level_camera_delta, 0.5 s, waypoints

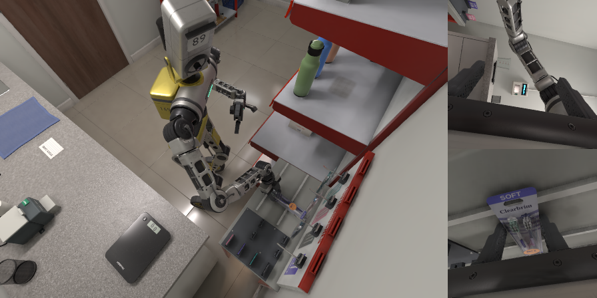R 209 1085 362, 37 88 -32, 65 0 76, 51. L 19 854 652, -13 -12 -98, 2 -99 12, 110. Base. Camera 1843, -5 86 51, 100 5 0

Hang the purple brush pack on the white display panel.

R472454496484476508497 L500500500 B500500500
